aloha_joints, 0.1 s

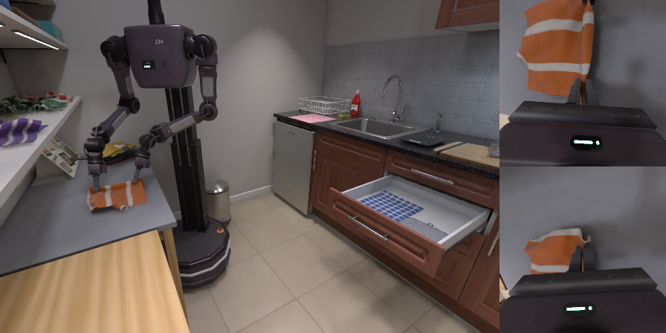R joints -23 9 4 94 -15 -51 72, 370 -281 825, 32 0 -95, -81 -53 -27, 3. L joints -4 1 -73 73 34 -42 -17, 275 -141 828, 45 -25 -86, -80 -53 -27, 9. Torso joints 940. Base. Camera 1304 555 1356, -92 -10 -39, -10 100 -2
[-0.070, 0.016, -1.281, 1.278, 0.594, -0.733, -0.300, 0.08, -0.407, 0.150, 0.078, 1.639, -0.259, -0.893, 1.260, 0.03, 0.940, 0.000, 0.000, 0.000]

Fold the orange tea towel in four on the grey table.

[-0.077, -0.004, -1.286, 1.240, 0.596, -0.715, -0.289, 0.04, -0.415, 0.154, 0.088, 1.625, -0.271, -0.878, 1.254, 0.00, 0.940, 0.000, 0.000, 0.000]
